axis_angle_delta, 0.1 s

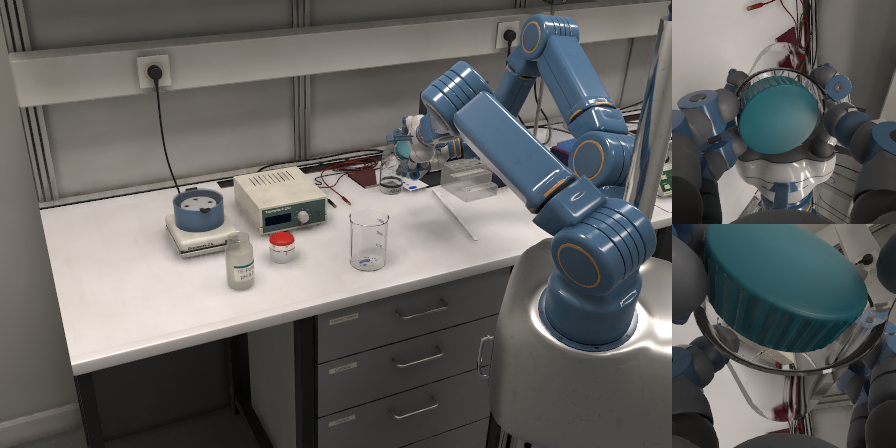R 504 -425 219, 92 34 -19, 33 -45 83, 62, tips 0 -42 116, 15 42 117, -15 42 117. L 472 -377 261, 50 -66 -56, 34 -45 83, 54, tips 0 39 116, 16 -38 117, -16 -38 117. Camera 85 1191 882, 30 -83 -46, -94 -35 1

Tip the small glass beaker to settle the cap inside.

right position: 0.0 0.0 0.1; rotation: 0.82 0.57 0.03 0.2; gripper: 4.7; thumb: 0.0 2.0 -0.5; index: 0.0 -1.6 -0.3; middle: 0.0 -1.7 -0.3
left position: 0.0 0.0 -0.1; rotation: -0.83 -0.56 -0.07 0.1; gripper: 7.1; thumb: 0.0 0.7 0.0; index: -0.1 -1.0 0.0; middle: 0.1 -1.0 0.0
